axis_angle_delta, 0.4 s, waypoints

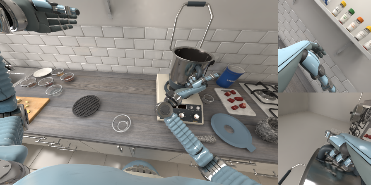R 490 -214 309, 90 8 42, 5 -100 7, 0, tips 56 138 64, 24 68 58, 5 65 54, -13 61 47, -31 72 58. L 501 284 497, 60 -78 -14, -77 -62 14, 108, tips 16 -23 126, 25 -155 127, 7 -155 127, -11 -156 122, -28 -156 103. Camera 103 8 549, 67 7 -74, 11 -99 0

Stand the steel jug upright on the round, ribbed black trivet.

right position: -0.1 0.1 0.4; rotation: 0.11 -0.99 0.00 1.7; thumb: 0.0 0.0 0.0; index: 0.0 0.1 -0.2; middle: 0.0 0.1 -0.1; ring: 0.0 0.2 0.0; little: 0.0 0.0 0.0
left position: -0.1 0.1 0.0; rotation: -0.19 -0.92 0.33 0.1
